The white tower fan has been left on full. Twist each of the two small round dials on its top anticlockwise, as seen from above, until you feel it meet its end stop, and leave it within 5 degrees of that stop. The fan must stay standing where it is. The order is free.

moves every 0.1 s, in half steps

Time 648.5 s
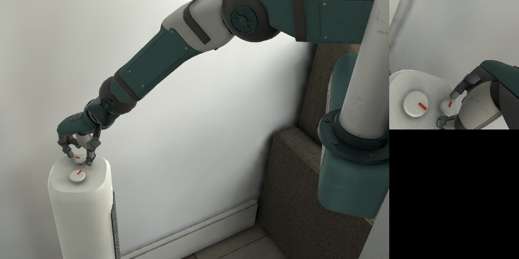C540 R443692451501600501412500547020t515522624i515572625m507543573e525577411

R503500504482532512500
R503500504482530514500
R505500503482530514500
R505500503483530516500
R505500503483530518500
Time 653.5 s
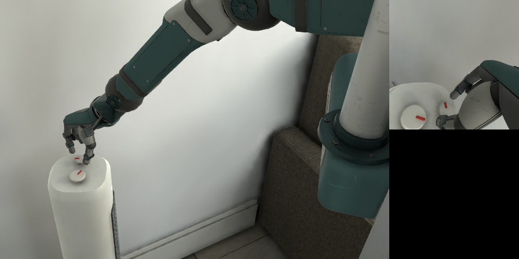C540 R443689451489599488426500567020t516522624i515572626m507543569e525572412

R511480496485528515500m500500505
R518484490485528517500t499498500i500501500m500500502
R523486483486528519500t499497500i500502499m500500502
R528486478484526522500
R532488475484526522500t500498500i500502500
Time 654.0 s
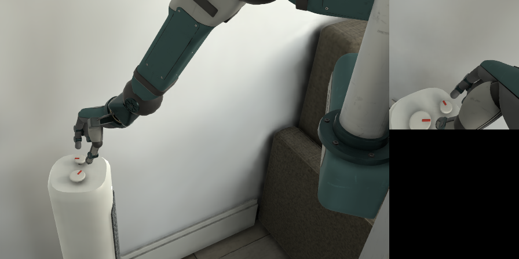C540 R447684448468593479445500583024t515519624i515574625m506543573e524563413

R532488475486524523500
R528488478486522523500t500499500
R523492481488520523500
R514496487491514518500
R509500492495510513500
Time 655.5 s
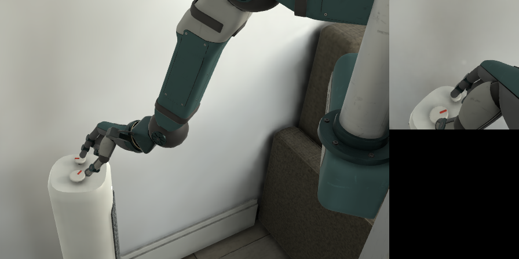C540 R448686440438575477465500594026t515518624i515576625m506543574e523567411

R477526488496502511500
R484526493496502511500
R493526497498504511500
R500520500498504509500
R502514500
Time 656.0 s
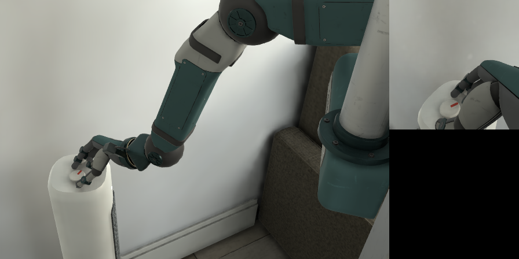C540 R444692438431568476467500595026t515518624i515576625m506543574e524578408

R502508500
hold
hold
Rt500505500i500495500
hold
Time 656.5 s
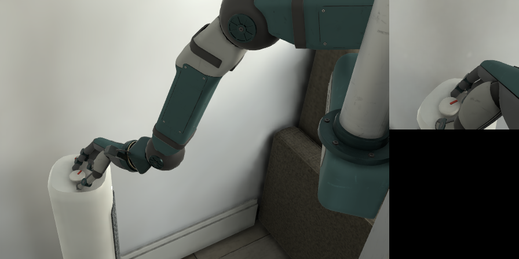C540 R445693438431568476468500595025t515519624i515575626m506543574e524579408

Ri500494500
Rt500504500i500494500
R500500500t500503500i500499500
Rt500503500
Rt500504500
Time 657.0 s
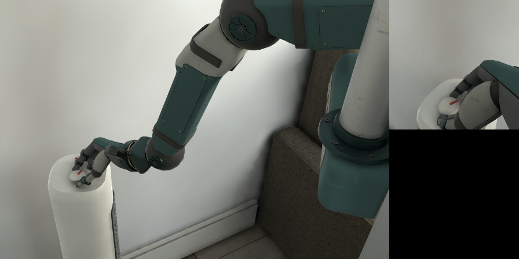C540 R445693438431568476468500595018t515524624i515571626m506543574e524579408

Rt500503499i501492498
Rt501508498i502485497m500500498
Rt501514496i502480495m500500497
R500498500502498498500i502482496m500500497
R500496500504496491500m500500497
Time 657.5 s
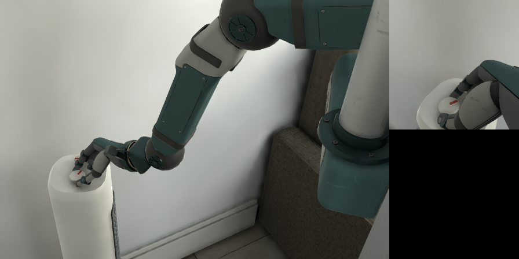C540 R444693438431569476467500595015t515526624i515568625m506543571e524579408

R498496500505492485500t501513497i503484496m500500497
R496494499510486478500t500509498i502488497m500500497
R496494499513482473500t500508498i501490497m500500497
R496494499513478473500t500509498i501488497m500500497
R494494499513478473500t500511497i502486496m500500497
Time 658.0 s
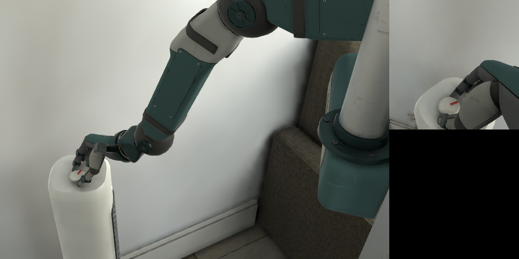C540 R444693438450583475455500589015t515525624i514569625m506543567e523574409

R496496499515476474500t501513497i503485496m500500497
R496494499516474476500t501514497i503484496m500501498
R496494499516474476500
R495494497516474478500m500501499
R495496497517472482500m500501499
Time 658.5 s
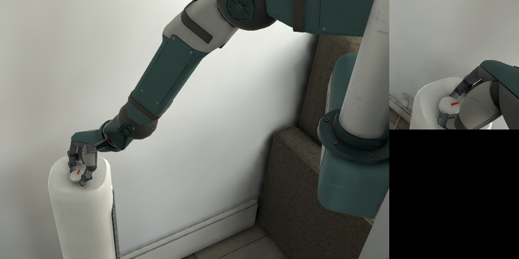C540 R444693438475594478436500577015t515526624i515568625m506544563e522571408

R495496497517472484500
R495496497517472484500
R495496497517470484500
R497496496518470486500
R497496496518470488500
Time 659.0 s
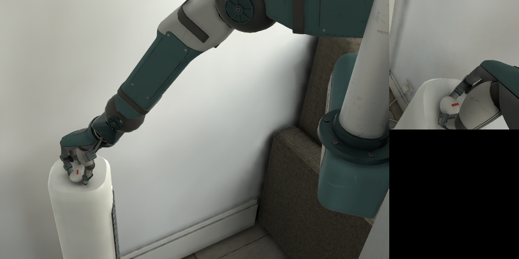C540 R444693438493599489418500557016t514526624i515568625m506545563e522572407

R497496496518470490500
R497496496518470490500
R499496496519470492500
R499496494521470494500t503515496
R499496494521470494500
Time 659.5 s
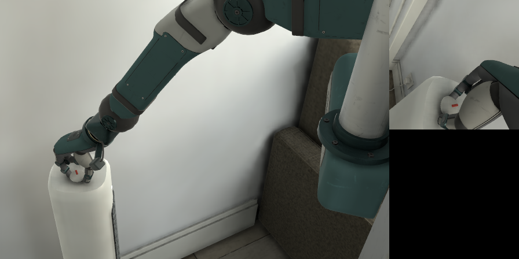C540 R444693438502600507406500533016t515525624i516567625m506545563e521572406

R499496494521470494500
R499496494520472496500
R501498494518476498500
R501498496514482499500
R501496496510486498500t501510498i501490498
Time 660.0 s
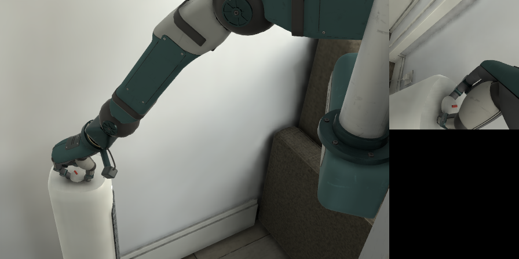C540 R444693438502597524401500510016t516526624i515567625m506545563e521571404

Rt499502500i500498500
Rt499498500i500501500
R502494498500500502500t499496500i500503500
R502494500498502502500t500494500i501506500m500500501
R502496502494508501500t499494500i500507500m500499505
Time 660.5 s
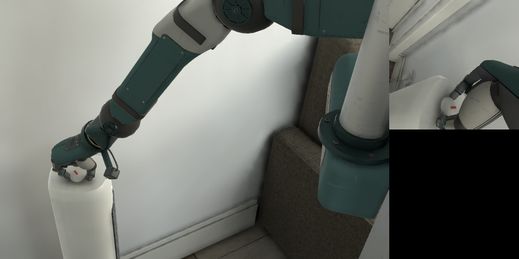C540 R444692437502596526400500508022t516521625i515571626m506545563e520570404

R501498504488516500500t500496500i500505500m500499506
R501498504482524502500t500499500m500500506
R501498504478528504500m500500506
R501498504479530506500i500499500m500500505
R501498504481530506500
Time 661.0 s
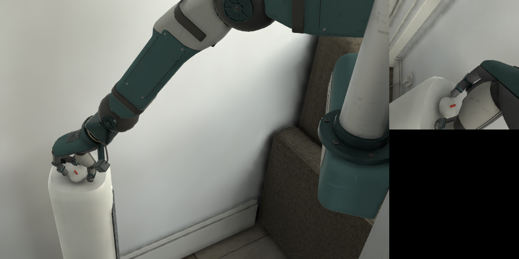C540 R444692438503599510404500528027t516518625i515576626m506544572e521570405

R503498504481528506500m500500502
R503498504481530508500
R503500504482530510500
R503500504482530510500
R503500504482530512500
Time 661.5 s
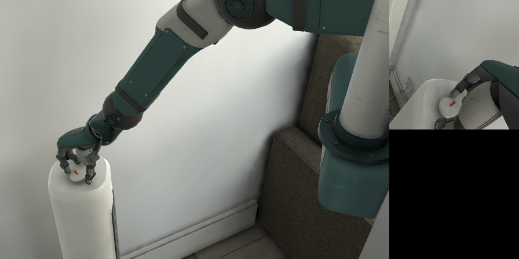C540 R444692438495600492415500553026t516518625i515575626m506544574e522570407

R503498504482530514500
R505500503482528514500
R505502503482528514500
R505502503485528515500
R504502501485528517500
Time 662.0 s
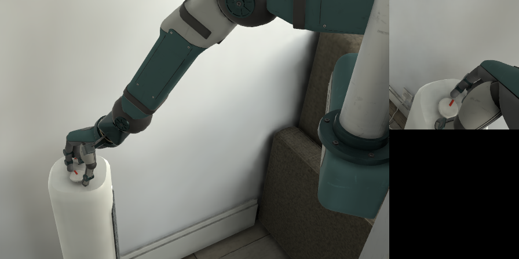C540 R444692438479596480432500574026t516518625i515575626m506544574e522570408

R506502501486526519500
R506502501486526521500
R506504501486526523500
R504504501486524523500
R506504501487522525500
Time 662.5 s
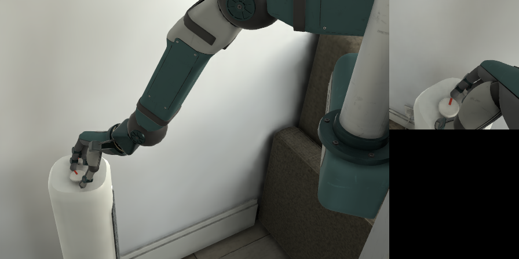C540 R444692438456586475451500587026t516518625i515575626m506544574e523572409

R506506501487522527500
R506506499487520527500
R504506499489516525500t500505500i500493500
R504506499492512522500
R504504501495508515500t500505500i500493500
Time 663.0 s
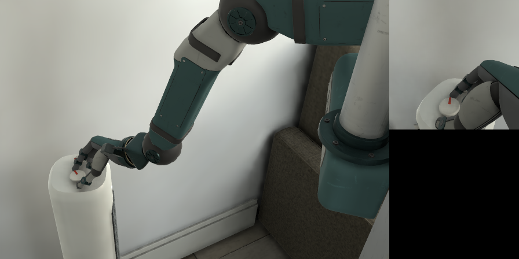C540 R445693438434571476466500594021t516521625i515571626m506544574e524578408

R504502499498504509500t500505500i500498500
R502500500t500505500i500498499
hold
Rt499501499i500494499
R500500500500500498500t500507498i501488498m500500499
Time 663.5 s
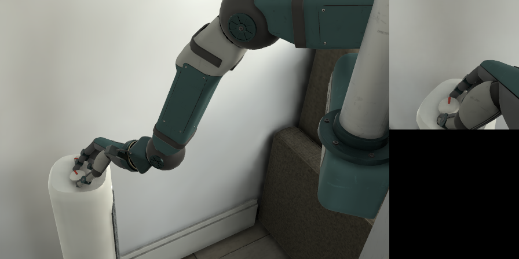C540 R445693438431568476468500595017t516525625i515571626m506544574e524579408

R500498500502496491500t501513496i502483496m500500497
R498496500507490482500t501516496i502481495
R496496501511484475500m500500497
R496494501513480471500m500500497
R496494501513478471500m500500497
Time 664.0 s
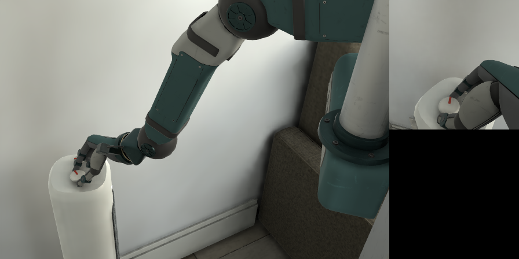C540 R445693439446580475458500591015t516526624i514569626m507544570e523574409

R494494499515476473500m500500497
R494494499515474474500
R494494499516474476500t499515496m500500497
R494496499516472478500
R494496499518470480500
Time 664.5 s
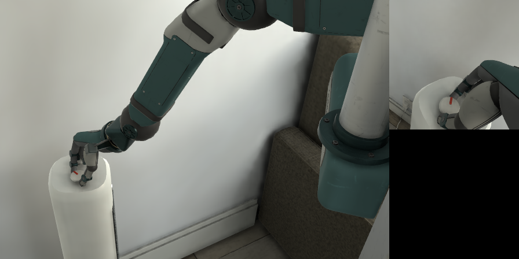C540 R444693438472593478438500579015t516526624i515568625m507544566e522571408

R496496499518470480500m500500497
R496496499517470482500
R495496497517470484500
R497496496520468486500
R497496496520468488500
